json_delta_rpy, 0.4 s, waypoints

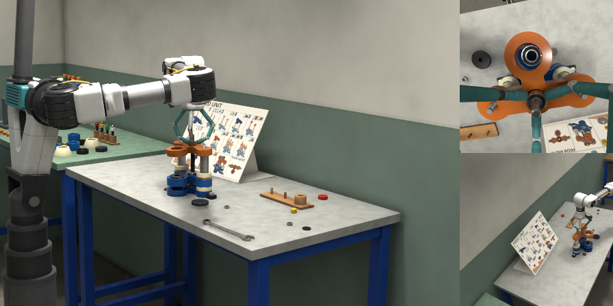R 604 -9 150, 0 0 -100, 63 78 0, 28, tips 0 -21 167, 18 10 167, -17 10 167. Base. Camera -711 -2015 644, 58 79 -21, 81 -59 1

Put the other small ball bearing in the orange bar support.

{"arm": {"position": {"x": -0.4, "y": 0.4, "z": -1.9}, "rotation": {"roll": 0.0, "pitch": -0.1, "yaw": 0.0}, "grip": 0.07, "thumb": {"thumb_x": 0.0, "thumb_y": 2.0, "thumb_z": -1.1}, "index": {"index_x": -2.9, "index_y": -0.9, "index_z": -0.9}, "middle": {"middle_x": 2.9, "middle_y": -1.1, "middle_z": -0.9}}, "base": {"forward": 0.0, "left": -0.1, "turn_left": 0.0}}
